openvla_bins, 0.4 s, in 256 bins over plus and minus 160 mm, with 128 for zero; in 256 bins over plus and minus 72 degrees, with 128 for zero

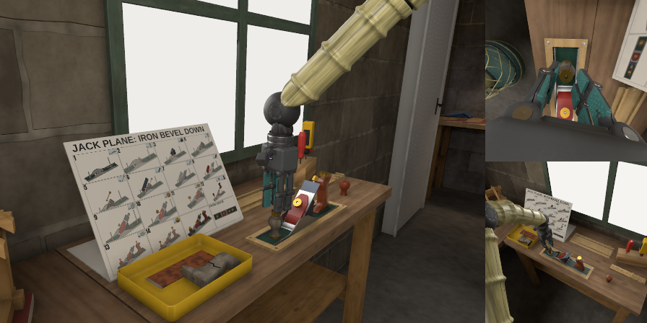R 86 102 893, -3 97 26, -57 -23 79, 32. Base. Camera 426, 3 -97 -26

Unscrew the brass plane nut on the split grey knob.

128 141 132 128 128 128 74 128 128 128
